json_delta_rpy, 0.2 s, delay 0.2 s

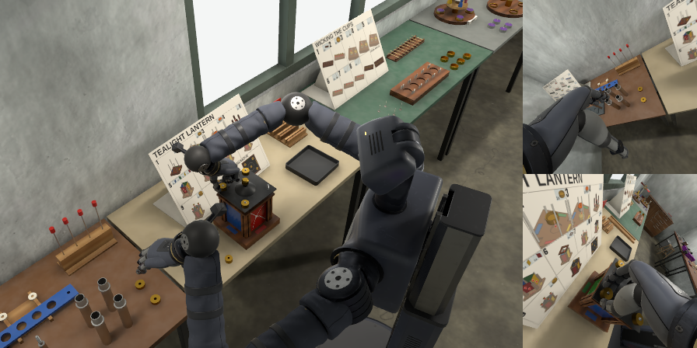R 559 -76 189, 0 0 -100, -20 -98 0, 19, tips 14 27 125, 24 62 126, 6 61 126, -10 41 66, -21 39 59. L 442 344 347, 0 0 -100, -100 0 0, 96, tips 15 12 123, 21 -106 124, 4 -106 125, -13 -107 122, -28 -104 102. Base. Camera -26 826 1287, 32 -64 -70, -90 -45 0

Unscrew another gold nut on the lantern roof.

{"right": {"position": {"x": 0.6, "y": -0.3, "z": 0.2}, "rotation": {"roll": 0.0, "pitch": 0.0, "yaw": 19.3}, "grip": 0.02, "thumb": {"thumb_x": 0.7, "thumb_y": 8.1, "thumb_z": -1.9}, "index": {"index_x": -0.3, "index_y": 1.2, "index_z": 0.2}, "middle": {"middle_x": 0.4, "middle_y": -5.1, "middle_z": -1.3}, "ring": {"ring_x": 0.0, "ring_y": 0.0, "ring_z": -2.6}, "little": {"little_x": -0.4, "little_y": 0.0, "little_z": -1.9}}}
